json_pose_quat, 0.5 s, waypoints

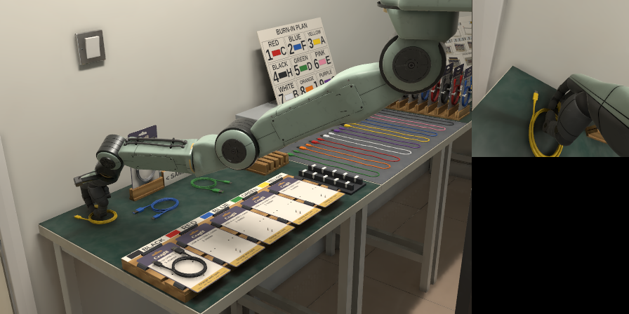R 893 89 -20, 5 -2 -100, 92 -39 5, 0, tips 22 44 128, 25 66 130, 8 54 76, -13 51 68. Base. Camera -150 1061 679, 48 -80 -37, -87 -50 -4
{"arm": {"position": [0.893, 0.089, -0.020], "rotation": [0.023, 0.835, 0.550, 0.013], "gripper": 0.000, "thumb": [0.022, 0.044, 0.128], "index": [0.025, 0.066, 0.130], "middle": [0.008, 0.054, 0.076], "ring": [-0.013, 0.051, 0.068]}, "base": [0.000, 0.000, 0.000]}

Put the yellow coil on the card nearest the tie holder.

{"arm": {"position": [0.893, 0.089, 0.032], "rotation": [0.024, 0.835, 0.550, 0.013], "gripper": 0.001, "thumb": [0.024, 0.053, 0.123], "index": [0.027, 0.057, 0.124], "ring": [-0.013, 0.052, 0.067]}, "base": [0.000, 0.000, -0.001]}
